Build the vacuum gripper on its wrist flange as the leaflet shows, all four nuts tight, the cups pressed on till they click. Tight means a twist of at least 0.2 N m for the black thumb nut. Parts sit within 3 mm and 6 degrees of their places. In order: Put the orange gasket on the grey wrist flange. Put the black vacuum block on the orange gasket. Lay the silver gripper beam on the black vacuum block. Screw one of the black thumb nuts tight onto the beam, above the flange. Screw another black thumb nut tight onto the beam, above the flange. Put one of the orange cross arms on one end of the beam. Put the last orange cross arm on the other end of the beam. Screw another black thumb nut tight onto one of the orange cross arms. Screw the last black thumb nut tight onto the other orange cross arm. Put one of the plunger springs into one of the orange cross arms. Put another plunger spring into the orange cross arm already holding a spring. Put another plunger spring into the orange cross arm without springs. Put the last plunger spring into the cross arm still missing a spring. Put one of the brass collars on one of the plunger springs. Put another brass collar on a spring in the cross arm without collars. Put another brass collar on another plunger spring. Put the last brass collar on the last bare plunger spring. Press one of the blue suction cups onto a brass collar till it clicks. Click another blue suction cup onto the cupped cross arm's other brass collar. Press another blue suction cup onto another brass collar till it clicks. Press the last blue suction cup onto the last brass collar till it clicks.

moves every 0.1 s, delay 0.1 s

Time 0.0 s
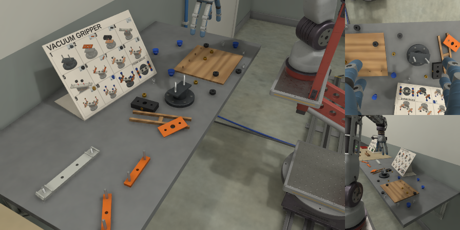C540 R530609507500600500453500412126t518426647i518574647m482574647r482426647e618535538

hold
R498500496500498500500t500504500i500496500m500496500r500504500
R494501489500495499500t500507500i500493500m500493500r500507500
R488512478501490498500t500510500i500490500m500490500r500510500
R482527468502484497500t500510500i500490500m500490500r500510500
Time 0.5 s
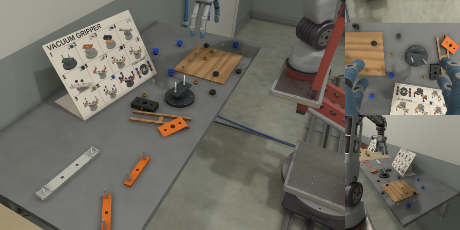C540 R528610504501600500458500409120t518432647i518568647m482568647r482432647e616535537

R478538460502481497500t500509500i500490500m500490500r500510500
R477541458502480497500t500507500i500489500m500489500r500511500
R477541457502480497500t500505500i500489500m500489500r500511500
R477541457502479497500t500505500i500489500m500489500r500511500
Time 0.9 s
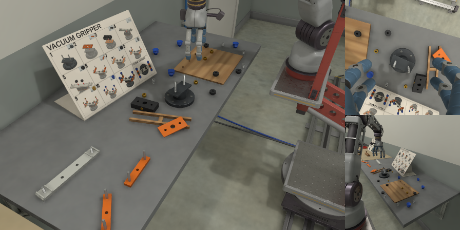C540 R519625487506600504484505401096t518443647i518555647m482555647r482445647e601544526

R477541457502479498500t500506500i500496500m500496500r500504500
R477542457503480498500t500507500i500496500m500496500r500504500
R477542457503480499500i500500499m500500499r500500499
R477542457503480499500t500507500i500483499m500483499r500517499
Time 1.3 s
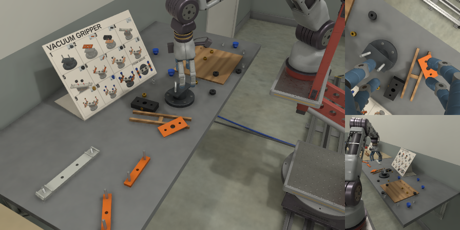C540 R509643469507599511515510402082t518450647i518548647m482548647r482452647e586560512

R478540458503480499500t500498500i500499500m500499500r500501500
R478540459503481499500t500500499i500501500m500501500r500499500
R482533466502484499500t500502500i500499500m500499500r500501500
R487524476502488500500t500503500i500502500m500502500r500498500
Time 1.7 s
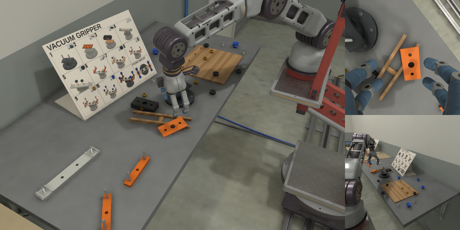C540 R500660452506598517542513410076t518452647i518544647m482544647r482456647e575584497

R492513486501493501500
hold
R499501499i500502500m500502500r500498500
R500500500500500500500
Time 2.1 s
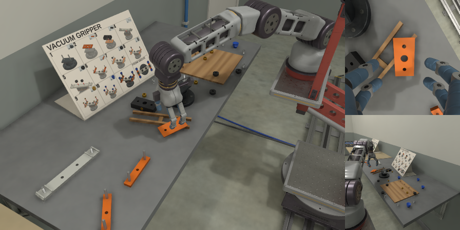C540 R497665447504598519550515415074t518454647i518544647m482544647r482456647e571597491

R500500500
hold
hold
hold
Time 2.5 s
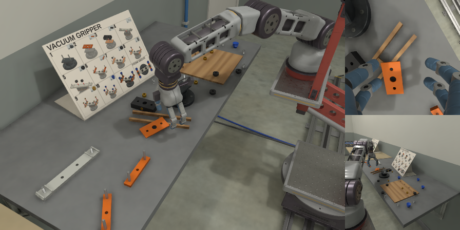C540 R498665447504598519550515415075t518454647i518545647m482545647r482455647e571597491

hold
R500487500
R500475500
R500469500
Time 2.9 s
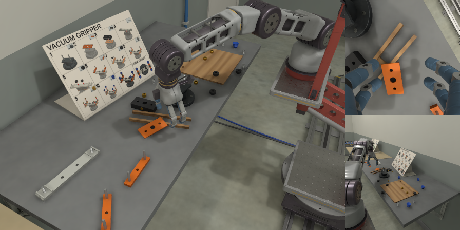C540 R497661447504598519550515415075t518454647i518545647m482545647r482455647e571597491

R500472500
R499473501
R495473502499500500500
R486468508493500501500
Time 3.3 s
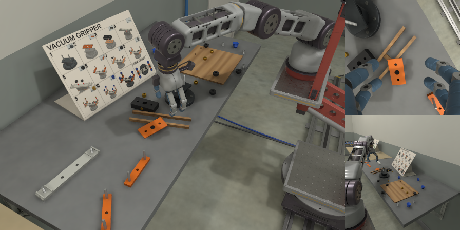C540 R497649447504598519550514415075t518454647i518545647m482545647r482455647e571598491

R479463514487499502500
R479466516487499502500e487505520
R483479512490500502500e487512513
R491491506495500501500
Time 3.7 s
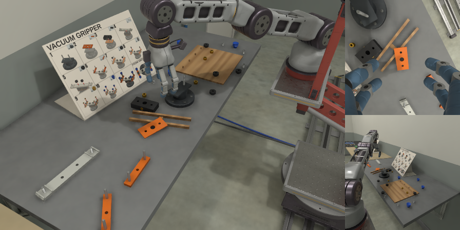C540 R489635451501600503551502414075t518454647i518545647m482545647r482455647e566601496

R497496502
hold
hold
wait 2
B500502500
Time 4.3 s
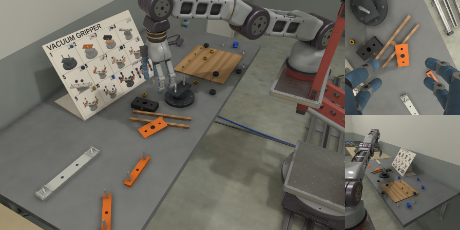C540 R488634452500600500551500414075t518454647i518545647m482545647r482455647e564602498

B500507500
B500515500
B500524500
B500533500
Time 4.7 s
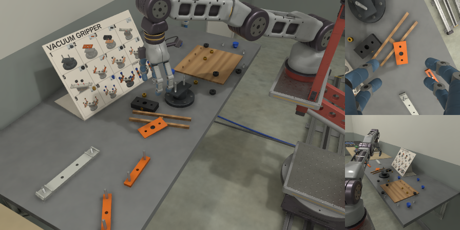C540 R486634449500600500551500414075t518454647i518545647m482545647r482455647e563602496

B500540500
B500546500
B500552500
B499558500
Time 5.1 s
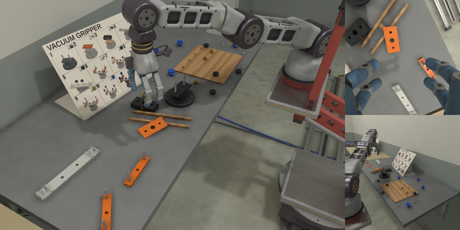C540 R479634436500600500551500414075t518454647i518545647m482545647r482455647e555602481

B499563500
B500567500
B500570500
B500572500
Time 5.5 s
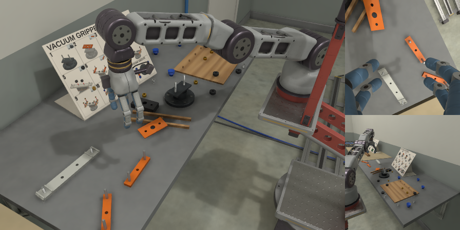C540 R465634409500600500550500414075t518454647i518545647m482545647r482455647e543602458

B500573500
B500573500
B500571500
B499569500
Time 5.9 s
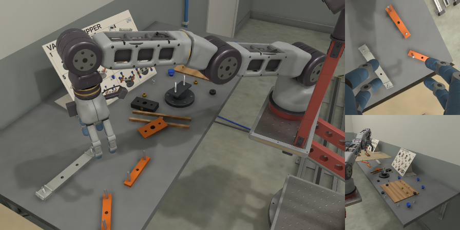C540 R452634385500600500551500414075t518454647i518545647m482545647r482455647e528602431

B499567500
B500564500
B500559500
B500553501
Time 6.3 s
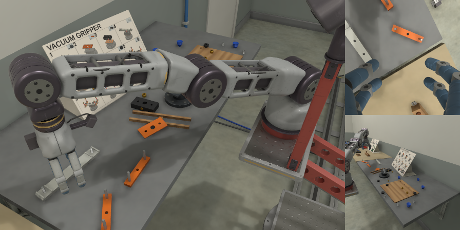C540 R438634360500600500551500414075t518454647i518545647m482545647r482455647e515602406

B500547501
B500540500
B500533499
B500525500
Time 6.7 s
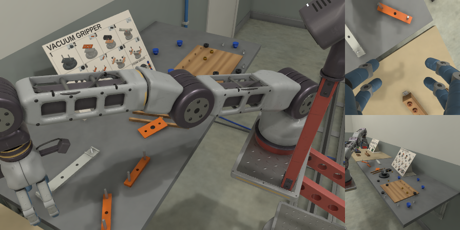C540 R429634341500600500551500414075t518454647i518545647m482545647r482455647e505602387

B500517500
B500509500
hold
hold
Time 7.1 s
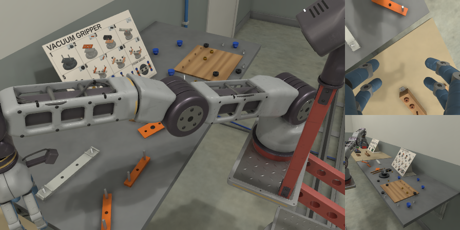C540 R425634335500600500551500414075t518454647i518545647m482545647r482455647e502602381

R500499501e502495502
R501498504500504500500e509470507
R504496509500507500500
R507494512499509500500
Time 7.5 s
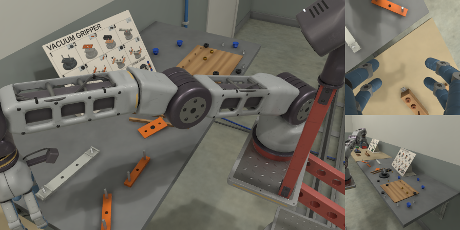C540 R426633336500600500547500412075t518454647i518545647m482545647r482455647e503597382

R509499517499513501500
R512504523499518501500
R515507528499522501500
R516510532499525500500
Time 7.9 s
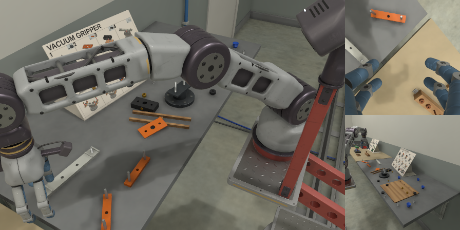C540 R430634344500600499527499404075t518454647i518545647m482545647r482455647e511576389

R521512541499532501500
R526516550499539502500
R529516555499542502500
R529517555499543501500
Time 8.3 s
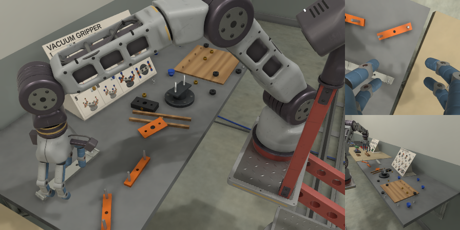C540 R439639362496600498478497403075t518454647i518545647m482545647r482455647e523558401

R529517554499543501500
R529517554500543502500
R529518555501543502500
R528517555501543502500
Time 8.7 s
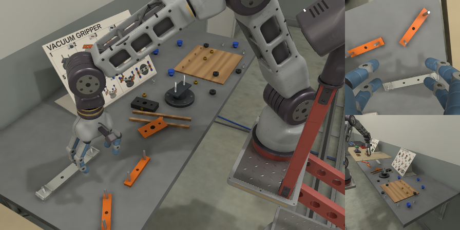C540 R451647386493600500424495435075t518454647i518545647m482545647r482455647e535546413

R528517554501543501500
R528517554502543501500
R528517554502543501500
R528517554502543501500
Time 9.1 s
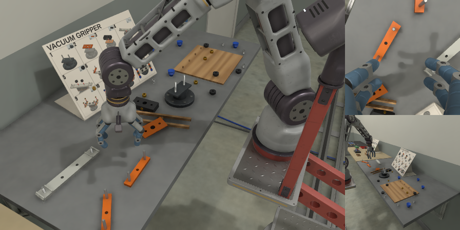C540 R461653406493600505401494484075t518454647i518545647m482545647r482455647e543540421

R528517554502543501500
R527517553503543501500
R526516552503542500500
R524515548502538500500
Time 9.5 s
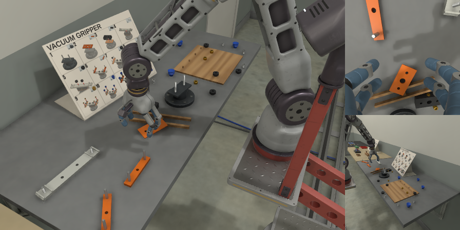C540 R474662432497599512415491552075t518454647i518545647m482545647r482455647e547538428

R519512537502530500500
R513508525502520499500
R506504512501510499500
R502501504
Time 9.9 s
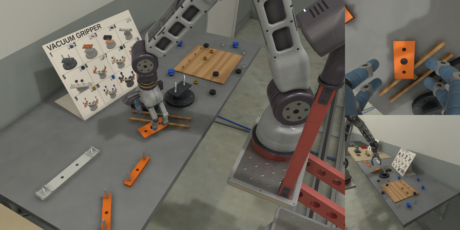C540 R481666447503599514441490581075t518454647i518545647m482545647r482455647e546538434

hold
hold
R499509501t500502500i500498500m500498500r500502500
R499518502t500505500i500495500m500495500r500505500
R499522503
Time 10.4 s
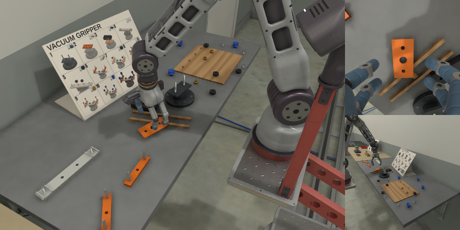C540 R481666447503599514442490581075t518454647i518545647m482545647r482455647e545538434

R499519503501499501500t500505500i500495500m500495500r500505500
R500518503t500505500i500495500m500495500r500505500
R500515502t500505500i500495500m500495500r500505500
R500511502t500505500i500495500m500495500r500505500
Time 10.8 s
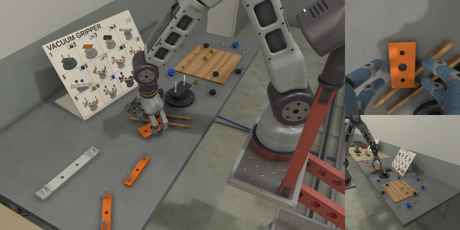C540 R481675448503599515442490581064t518460647i518540647m482540647r482460647e539541435

R500507501t500505500i500495500m500495500r500505500
Rt500505500i500495500m500495500r500505500
Rt500505500i500495500m500495500r500505500
Rt500506500i500495500m500495500r500505500
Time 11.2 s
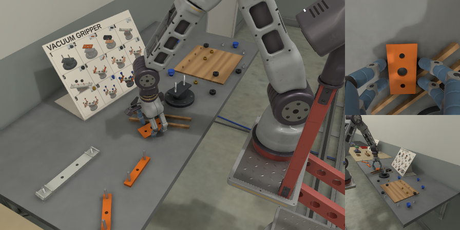C540 R481679449503599515442489580051t518467647i518534647m482534647r482466647e537543436

Rt500506500i500494500m500494500r500505500
Rt500506500i500494500m500494500r500506500
Rt500501500i500499500m500494500r500506500
Rt500502499i500498499m500498499r500502499
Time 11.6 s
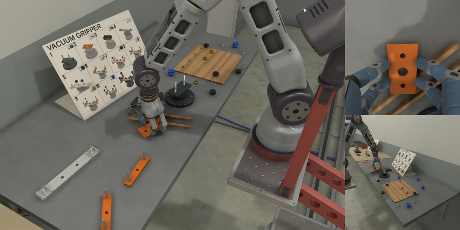C540 R481679449503599515442489580040t518473647i518529647m482528647r482471647e537542436

Rt500507498i500490498m500491498r500509498
Rt500510497i500487496m500488496r500512496
Rt500509498i500487497m500487497r500513497
Rt500508498i500486496m500486496r500514496
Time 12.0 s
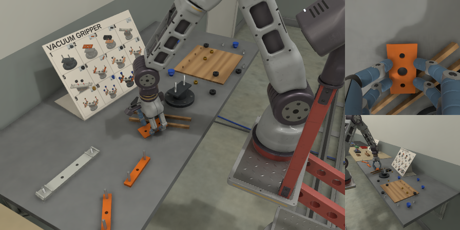C540 R481679449503599515442489580033t518477646i518526646m482526646r482474646e537542435

Rt500509498i500485496m500485496r500515496
R500500500t500510497i500484495m500484495r500516495
R500498500i500483495m500483495r500517495
R501494500
R501488500
R500483500
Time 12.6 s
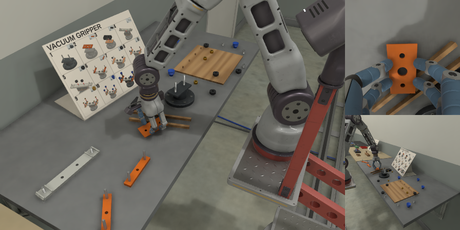C540 R481677449503599515442489581032t518477646i518526646m482526646r482474646e538542435

R499480500
R500481500
R500485500
R500492500
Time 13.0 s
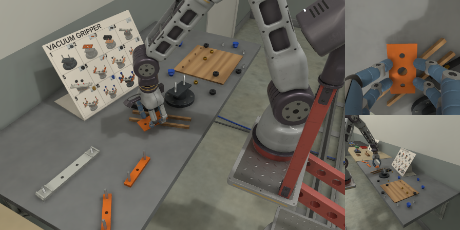C540 R481670449502599515442489580032t518477646i518526646m482525647r482474646e544539435

R500497500
hold
hold
R505495506499499500500
R511489514498497500500
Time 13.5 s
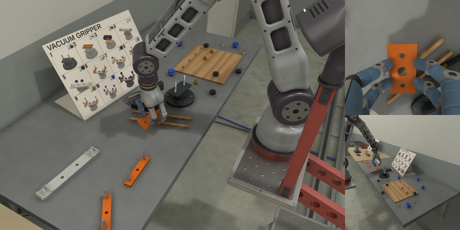C540 R481668449503599515442489580032t518477646i518526646m482525646r482474646e545538435

R519481523497495500500
R525477530497493500500
R532475537496491501500
R534477540496490500500
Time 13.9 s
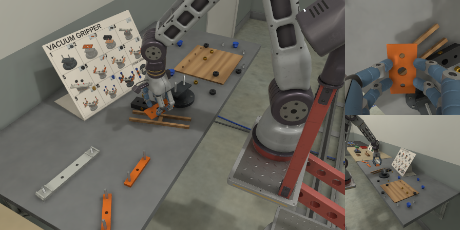C540 R488661458501599511436492577032t518477646i518526646m482525646r482474646e555535438

R536481542496490500500
R536485542496490499500
R536489541496491499500
R533493538497491499500
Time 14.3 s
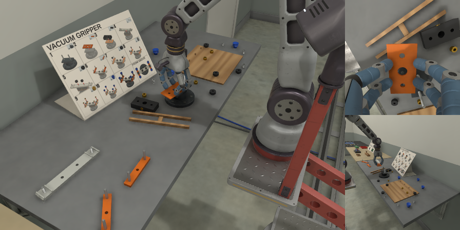C540 R503653475499600504426497567032t518477646i518526646m482525647r482474646e570531441

R526496530498493499500
R517499521499495499500
R508500511
hold
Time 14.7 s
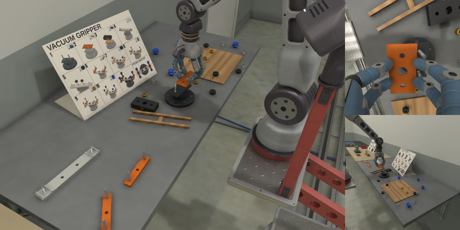C540 R514651488499600500419499559032t518477646i518526646m482525646r482474646e574530443

hold
hold
R491502507
R483504514
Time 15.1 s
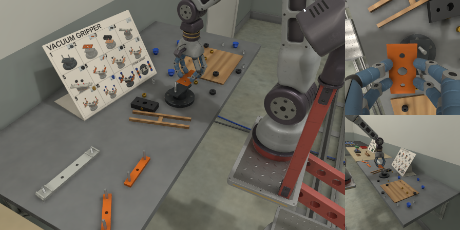C540 R514651489500600501419500559032t518477646i518526646m482525647r482474646e574531443

R479505518499500500500
R482504516
R488506510
R496506504
